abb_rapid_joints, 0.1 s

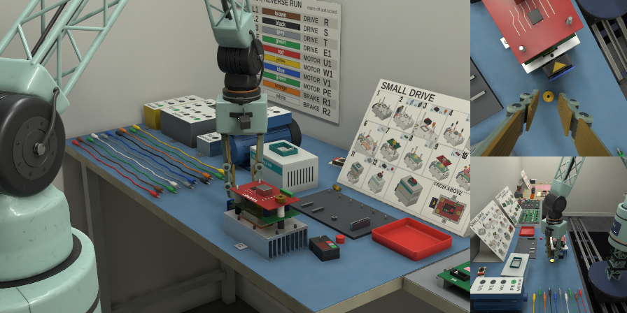R joints -28 50 107 0 24 157, 693 347 53, 0 0 -100, -78 63 0, 40. Torso joints 191. Base. Camera -235 -977 734, 53 78 -34, 82 -57 -3
MoveAbsJ [-27.7,49.6,107.2,-0.3,23.6,156.8], vmax, fine, tool0;
g_MoveTo 40.2;
Set_torso [191.0];
Set_base [0.0,0.0,0.0];

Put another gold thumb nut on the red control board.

MoveAbsJ [-27.6,49.5,107.5,0.0,23.0,156.4], vmax, fine, tool0;
Set_base [0.1,0.1,0.0];
